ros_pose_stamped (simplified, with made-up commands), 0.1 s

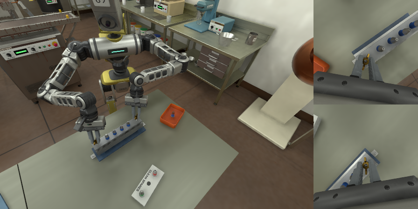R 554 -214 115, 33 -9 -94, -24 -97 1, 16. L 475 4 117, 30 -15 -94, -46 -89 0, 16. Base. Camera 969 -89 741, -63 27 -73, 35 94 4
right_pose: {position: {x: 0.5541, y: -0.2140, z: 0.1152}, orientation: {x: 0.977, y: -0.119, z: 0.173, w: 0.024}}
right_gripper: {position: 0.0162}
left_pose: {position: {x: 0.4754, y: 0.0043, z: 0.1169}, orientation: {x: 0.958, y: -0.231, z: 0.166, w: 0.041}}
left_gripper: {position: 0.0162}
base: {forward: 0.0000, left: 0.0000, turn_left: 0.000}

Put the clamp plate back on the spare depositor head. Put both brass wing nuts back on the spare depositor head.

right_pose: {position: {x: 0.5541, y: -0.2140, z: 0.1102}, orientation: {x: 0.977, y: -0.119, z: 0.173, w: 0.024}}
right_gripper: {position: 0.0086}
left_pose: {position: {x: 0.4754, y: 0.0043, z: 0.1109}, orientation: {x: 0.958, y: -0.231, z: 0.166, w: 0.041}}
left_gripper: {position: 0.0088}
